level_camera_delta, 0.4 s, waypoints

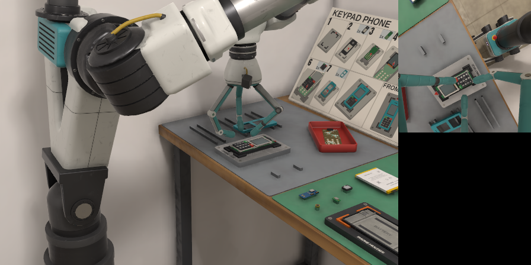R 96 504 1132, 1 100 -3, -88 3 47, 41, tips 0 -27 167, 24 13 168, -24 13 168. Camera 537, 0 39 92, 100 1 0

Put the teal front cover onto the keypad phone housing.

R500481499500500500499t500501500i500500500m500500500
